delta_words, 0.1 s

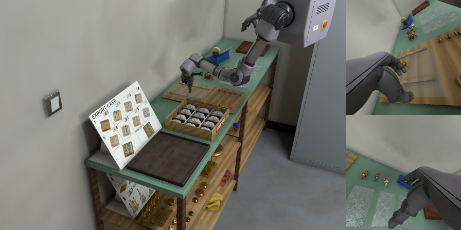R 526 736 2343, 0 100 0, -69 0 72, 96, tips 15 -12 123, 26 105 124, 5 106 125, -16 106 122, -40 102 103. L 108 981 1977, 3 100 6, -4 6 -100, 54, tips 15 -11 124, 23 -79 126, 5 -80 125, -11 -40 66, -27 -38 59. Base. Camera 1081, 0 51 86, 100 0 0

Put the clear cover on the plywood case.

R right 0 tipaway 0t500500500 L right 3 down 1 away 58 tipnear 2 ccw 7 tipleft 1 close 17t500489500i500505500m500510500r500500500l500500500 B500500500
